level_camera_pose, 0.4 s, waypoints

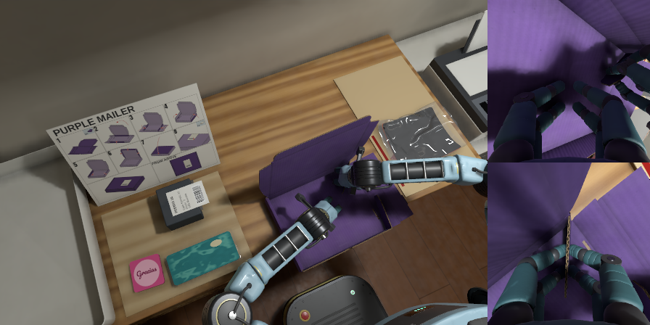R 330 1008 348, 5 96 26, 97 1 -23, 0, tips 19 -6 127, 19 6 127, -19 4 130, -19 -8 130. L 258 1008 243, 39 85 36, 62 -53 57, 11, tips 19 14 131, 19 -13 131, -19 -13 131, -19 14 131. Base. Camera 1030, 0 93 38, 100 0 0
R583752337505596526597501477000t500500500i500500500m500500500r500500500 L564752311539585536562447557011t500500500i500500500m500500500r500500500 B500500500

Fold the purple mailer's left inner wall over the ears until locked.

R583755337506597523597499477000t500524484i500465472m500463466r500539466 L565755311539585536562447558013i500498501m500498501
